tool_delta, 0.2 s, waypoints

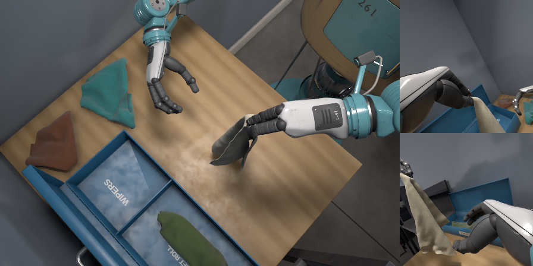R -29 713 303, 68 45 -58, -57 -17 -80, 51, tips 15 14 124, 21 80 125, 4 80 125. L 94 520 178, -63 77 12, 76 57 30, 0, tips 14 -36 126, 18 -48 125, 4 -48 126. Base. Camera 1773, 1 96 29, 100 -1 0

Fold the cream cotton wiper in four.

R489520509503509502494t500503500i500498500m500498500 L500500500500501501501t504477492i501512495m501505497 B500500500
